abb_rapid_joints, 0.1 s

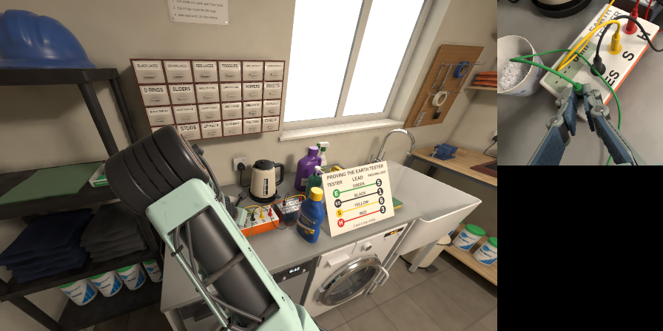R joints -42 37 -41 124 -67 6 117, 550 -61 990, 46 -39 -80, -64 -77 1, 11. Torso joints 443. Base. Camera 5 104 1605, 82 -29 -50, -34 -94 0
MoveAbsJ [-41.7,37.4,-40.9,123.8,-66.6,5.5,117.4], vmax, fine, tool0;
g_MoveTo 11.1;
Set_torso [443.1];
Set_base [0.0,0.0,0.0];

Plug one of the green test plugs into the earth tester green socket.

g_MoveTo 24.3;
Set_base [0.0,-0.1,0.0];
